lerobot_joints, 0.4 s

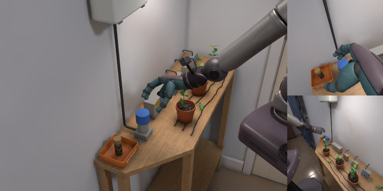R joints -106 12 -53 131 21 -15 56, 335 387 215, 4 73 -68, 100 -6 -1, 72, tips 15 3 124, 24 91 125, 6 91 126, -10 40 66, -21 39 59. Torso joints 688. Camera -359 847 851, 69 -42 -59, -55 -84 -4
{"j1.pos": -105.7, "j2.pos": 12.1, "j3.pos": -52.7, "j4.pos": 131.3, "j5.pos": 20.7, "j6.pos": -14.7, "j7.pos": 56.5, "grip.pos": 75, "thumb_x.pos": 14.9, "thumb_y.pos": 3.4, "thumb_z.pos": 124.0, "index_x.pos": 23.8, "index_y.pos": 90.6, "index_z.pos": 125.0, "middle_x.pos": 5.9, "middle_y.pos": 90.7, "middle_z.pos": 125.6, "ring_x.pos": -9.7, "ring_y.pos": 40.1, "ring_z.pos": 66.1, "little_x.pos": -21.4, "little_y.pos": 39.0, "little_z.pos": 59.4, "t1.pos": 688.0}

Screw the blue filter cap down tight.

{"done": true}
